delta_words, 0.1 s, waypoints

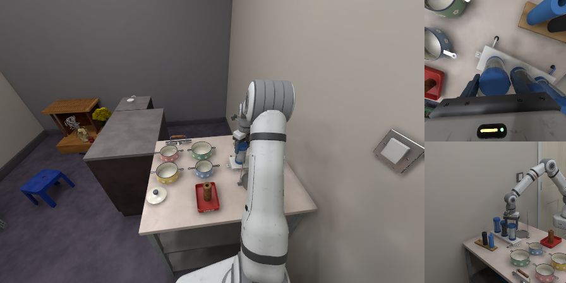R 158 585 670, 0 100 0, 79 0 61, 67. Base. Camera 1491, 0 63 78, 100 0 0

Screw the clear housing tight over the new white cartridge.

R up 1 tipaway 0 open 3 B499500500
